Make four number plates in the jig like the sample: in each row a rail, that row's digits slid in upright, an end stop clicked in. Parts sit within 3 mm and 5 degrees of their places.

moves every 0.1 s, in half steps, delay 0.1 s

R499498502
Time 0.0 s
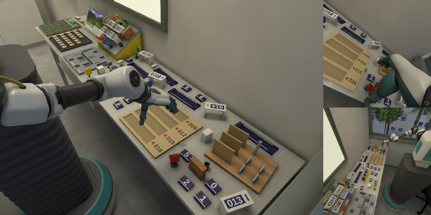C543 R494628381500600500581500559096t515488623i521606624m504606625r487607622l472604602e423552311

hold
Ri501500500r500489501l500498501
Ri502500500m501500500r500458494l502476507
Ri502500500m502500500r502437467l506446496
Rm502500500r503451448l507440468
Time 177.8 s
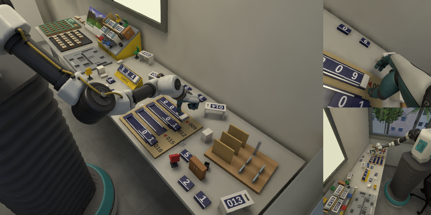C543 R527668429501600501586499551058t515510624i524583625m506583625r490540566l479539559e450597362

B496492510
B493486517
B490481522
B488476528
B487473533
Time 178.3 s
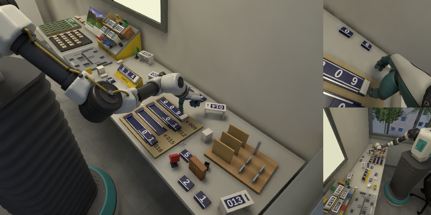C543 R530668434501600501583499556058t515510624i524583625m506583625r490540566l479539559e455597363

B485470537
B484467540
B483465542
B483464544
B483464543
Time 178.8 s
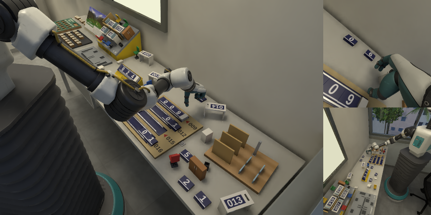C543 R537668446500600501574499568058t515510624i524583625m506583625r490540566l479539559e472597365

B484466541
B484467540
B485470536
B487474532
B489478527
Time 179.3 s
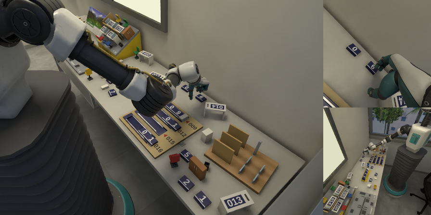C543 R542668459500600501563499578058t515510624i524583625m506583625r490540566l479539559e490597369

B491482522
B493487516
B496493509
hold
hold
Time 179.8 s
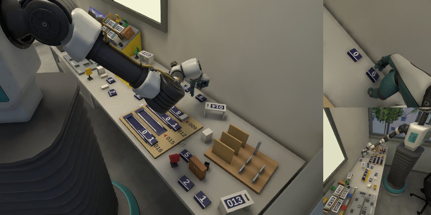C543 R543668465500600501558499582058t515510624i524583625m506583625r490540566l479539559e499597373

hold
hold
hold
hold
hold
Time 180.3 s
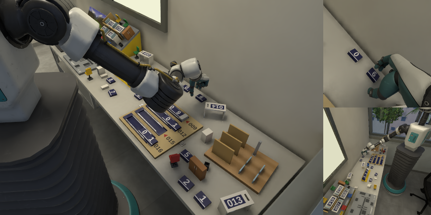C543 R543668465500600501558499582058t515510624i524583625m506583625r490540566l479539559e498597373

hold
R510496500500516500500
R522498500500532500500
R528506498498538500500
R528516498498536500500
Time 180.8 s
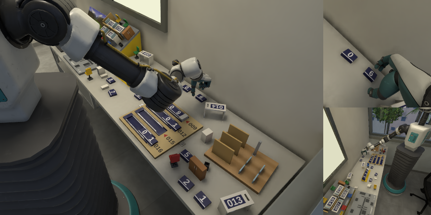C543 R546668465500600501569499572058t515510624i524583625m506583625r490540566l479539559e497598375

R520532500498526498500
R508540500500514498500
R500528500
hold
hold
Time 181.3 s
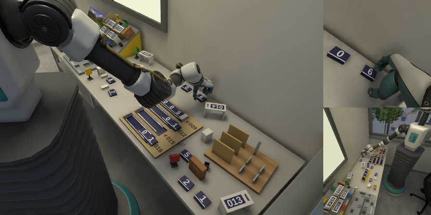C543 R550676465500600500580500560058t515510624i524583625m506583625r490540566l479539559e491603384

hold
R502508502500504500500t500495500i500505500m500505500
R507520507
R505526505498504500500
R500524502t500499500
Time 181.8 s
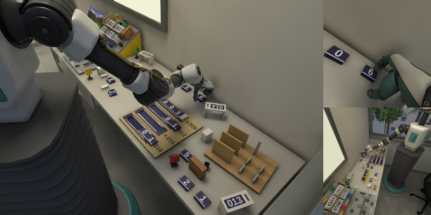C543 R552680466500600500581500559066t515506624i524587626m506587625r490540566l479539559e489603388

R498520500
R498512498
R498504498
hold
hold
